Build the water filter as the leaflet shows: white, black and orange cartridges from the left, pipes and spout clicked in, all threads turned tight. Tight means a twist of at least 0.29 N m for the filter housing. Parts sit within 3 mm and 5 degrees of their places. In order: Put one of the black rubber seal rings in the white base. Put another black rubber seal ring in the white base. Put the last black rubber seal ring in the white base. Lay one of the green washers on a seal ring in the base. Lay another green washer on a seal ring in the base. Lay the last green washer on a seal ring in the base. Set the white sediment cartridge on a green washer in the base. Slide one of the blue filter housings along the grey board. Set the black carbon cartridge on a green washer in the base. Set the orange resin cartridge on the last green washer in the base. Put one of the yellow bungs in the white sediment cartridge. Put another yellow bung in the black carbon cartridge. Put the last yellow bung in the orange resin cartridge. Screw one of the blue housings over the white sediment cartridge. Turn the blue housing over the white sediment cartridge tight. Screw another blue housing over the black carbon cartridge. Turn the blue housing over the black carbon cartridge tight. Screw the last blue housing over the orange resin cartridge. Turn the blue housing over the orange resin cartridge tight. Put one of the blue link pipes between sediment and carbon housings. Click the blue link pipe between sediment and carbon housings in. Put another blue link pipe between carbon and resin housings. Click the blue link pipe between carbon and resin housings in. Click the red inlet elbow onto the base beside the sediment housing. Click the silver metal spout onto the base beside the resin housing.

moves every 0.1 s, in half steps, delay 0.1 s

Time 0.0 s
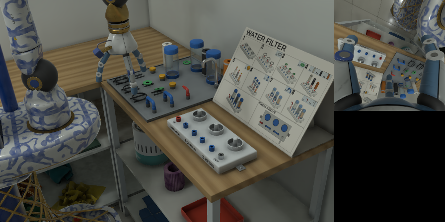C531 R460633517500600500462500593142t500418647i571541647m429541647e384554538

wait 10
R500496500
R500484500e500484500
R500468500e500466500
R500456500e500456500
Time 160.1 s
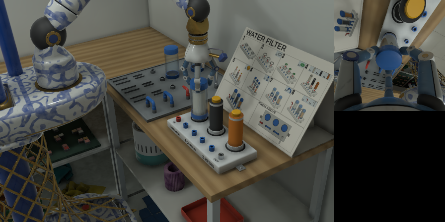C531 R517654544500600500408500462055t500465646i528518646m466516646e457555583

R497502500500414500500t500498500i503501500m500502499
R499498501500396500500t500496500i505503501m497503500
R499498501500392500500t500496500i505502501m497503500
R500500500500392500500t500496500m499502501
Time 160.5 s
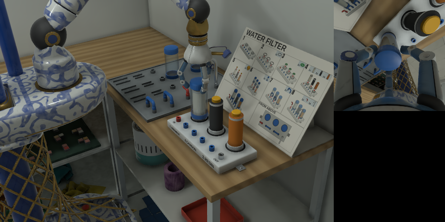C531 R517655544500600500440500420061t500461647i531519646m465519646e456552579

R499500501501392501500t500499500i503501500m500501500
R499498501501392501500
R499498501500394500500
R500500500501394499500
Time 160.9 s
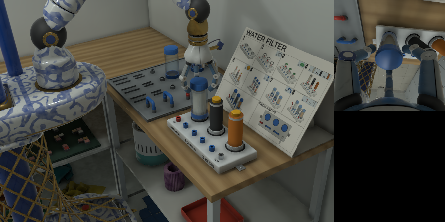C531 R517655544500600500517500401067t500458647i535521647m464521647e455549572

R500500500501392499500
R499498499500392500500
R497498500500394500500
R499500501501394501500
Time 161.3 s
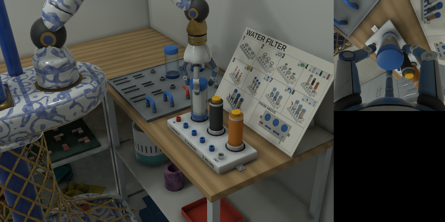C531 R516655544501600500583499444067t500458647i536521646m464521646e453546565

R500500500501392501500
R501498499500392500500
R500498497500394500500
R499500499500392500500
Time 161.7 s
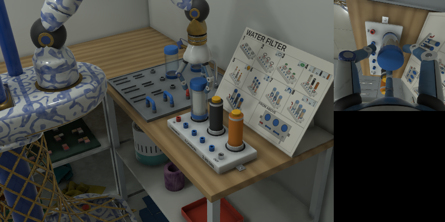C531 R516655544500600500598500521067t500458647i536521646m464521646e452545558

R500500500501392499500
R500500500501392499500
R501500499500394500500e500500479
R501500499500394500500
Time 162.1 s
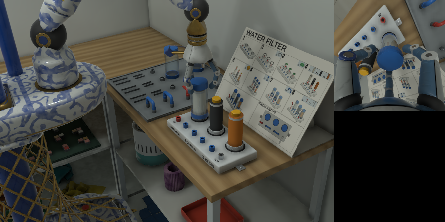C531 R516655543500600500553500585067t500458647i536521646m464521646e452545552

R500500500500394500500
R500498500500392500500
R501498499500400500500
R501500499501438499500
